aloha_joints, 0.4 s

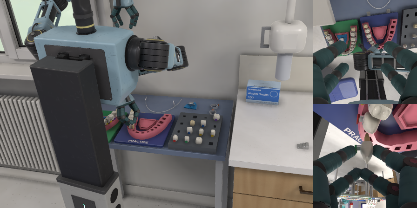R joints 67 1 -109 93 -95 97 -50, 237 -20 97, -26 -44 -86, 85 -52 0, 19, tips 18 -19 130, 19 16 130, -19 -1 127, -19 -12 128. L joints 116 25 -86 91 -66 104 -20, 432 63 480, 0 0 -100, 0 -100 0, 50, tips 19 33 131, 19 -33 131, -19 -33 131, -19 33 131. Torso joints 853. Base. Camera -851 -679 913, 78 38 -50, 40 -91 -8
[2.019, 0.438, -1.495, 1.588, -1.150, 1.819, -0.351, 0.44, 0.019, 0.033, 0.131, 0.019, -0.033, 0.131, -0.019, -0.033, 0.131, -0.019, 0.033, 0.131, 1.169, 0.012, -1.909, 1.629, -1.666, 1.689, -0.867, 0.17, 0.018, -0.019, 0.130, 0.019, 0.016, 0.130, -0.019, -0.001, 0.127, -0.019, -0.012, 0.128, 0.853, 0.000, 0.000, 0.000]

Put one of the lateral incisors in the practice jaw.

[2.019, 0.438, -1.495, 1.589, -1.150, 1.819, -0.350, 0.45, 0.019, 0.033, 0.131, 0.019, -0.033, 0.131, -0.019, -0.033, 0.131, -0.019, 0.033, 0.131, 1.165, 0.010, -1.912, 1.629, -1.673, 1.682, -0.857, 0.04, 0.018, -0.006, 0.126, 0.019, -0.005, 0.121, -0.019, -0.011, 0.121, -0.019, 0.000, 0.123, 0.853, 0.000, 0.000, 0.000]
